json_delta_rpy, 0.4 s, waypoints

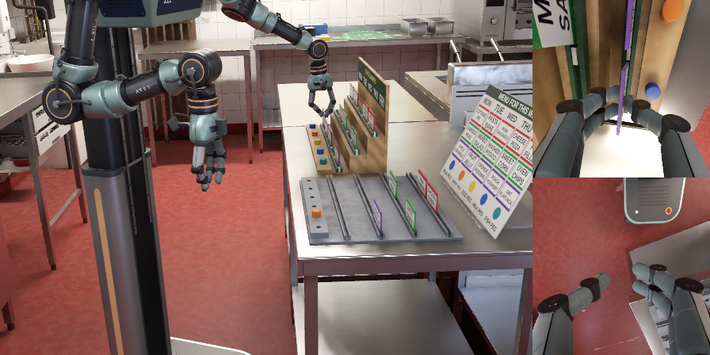R 277 -240 169, 0 0 -100, -2 100 0, 26, tips 0 -22 146, 12 21 147, -12 21 147. L 279 725 76, 9 11 -99, -92 -36 -13, 0, tips 0 9 145, 12 -7 147, -12 -8 146. Base. Camera 788 -1277 594, -33 88 -35, 94 33 -4

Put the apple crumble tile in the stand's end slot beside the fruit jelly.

{"right": {"rotation": {"roll": 0.1, "pitch": 0.0, "yaw": 0.0}, "grip": 0.20, "thumb": {"thumb_x": 0.0, "thumb_y": -0.5, "thumb_z": 0.6}, "index": {"index_x": 0.0, "index_y": 0.1, "index_z": -0.3}, "middle": {"middle_x": 0.0, "middle_y": 0.1, "middle_z": -0.3}}, "left": {"position": {"x": -0.8, "y": 2.2, "z": -11.3}, "rotation": {"roll": -3.2, "pitch": -1.2, "yaw": 3.7}, "thumb": {"thumb_x": 0.0, "thumb_y": -9.0, "thumb_z": -4.7}, "index": {"index_x": 0.0, "index_y": 6.5, "index_z": -2.4}, "middle": {"middle_x": 0.0, "middle_y": 6.8, "middle_z": -2.8}}}
